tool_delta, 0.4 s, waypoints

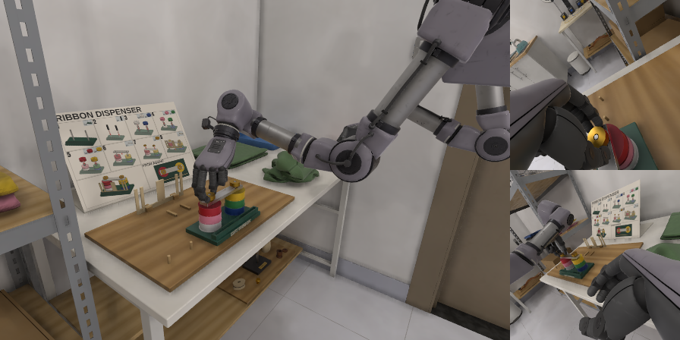R 322 262 911, -22 50 -84, -97 0 25, 29, tips 15 25 125, 22 69 126, 5 69 125, -13 70 122, -33 70 109. L -104 316 669, 0 100 0, 42 0 91, 27, tips 15 -26 124, 22 -68 125, 5 -68 125, -11 -40 66, -27 -38 60. Base. Camera 437, 1 35 94, 100 -3 0

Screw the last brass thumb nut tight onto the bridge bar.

R500500500t500500500i500500500m500499500r500500500l500500500 L500500500500500500480t501480494i499511497m500511496r500500498l500500498 B500500500
